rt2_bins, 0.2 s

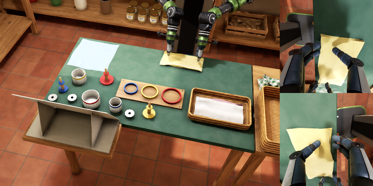R 315 -91 31, 0 0 -100, -100 0 0, 30, tips 0 -24 146, 12 23 147, -12 23 147. L 320 91 31, 0 0 -100, 100 0 0, 30, tips 0 24 146, 12 -23 147, -12 -23 147. Base. Camera 1643 17 1187, -63 -14 -76, -23 97 1

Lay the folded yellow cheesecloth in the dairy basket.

0 124 128 132 128 128 128 194 128 128 128 128 128 128 128 128 128 125 128 132 128 128 128 195 128 128 128 128 128 128 128 128 128 128 128 128
